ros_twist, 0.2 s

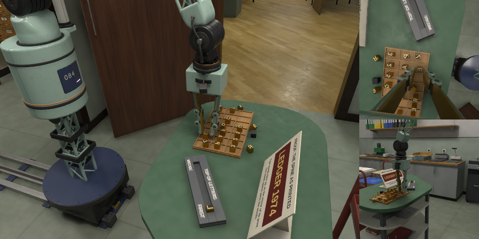R 815 -90 52, 0 0 -100, -100 0 0, 30. Camera 1049 -858 647, -33 75 -57, 93 37 -6

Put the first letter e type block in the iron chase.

twist: {linear: {x: 0.000, y: 0.000, z: -0.027}, angular: {x: 0.00, y: 0.00, z: 0.00}}
gripper: {position: 0.030}
